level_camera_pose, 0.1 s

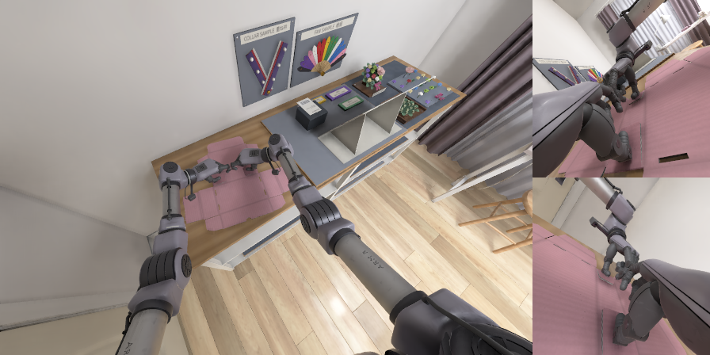R -116 689 430, -48 88 1, -88 -48 -1, 24, tips 10 19 108, 23 73 109, 5 44 75, -11 40 66, -27 38 60. L -191 690 404, 40 87 30, -70 50 -52, 19, tips 15 -24 108, 23 -73 110, 5 -43 74, -11 -40 66, -27 -37 60. Base. Camera 1491, 0 87 49, 100 0 0
R471672358452588501412452499024t500500500i500500500m500500500r500500500l500500500 L452673351540587530430550448019t500500500i500500500m500500500r500500500l500500500 B500500500

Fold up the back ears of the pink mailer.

R469674355450587499413450499022t507503501r500500501 L451674348541586529431550448027t501509501i500500499r500501500
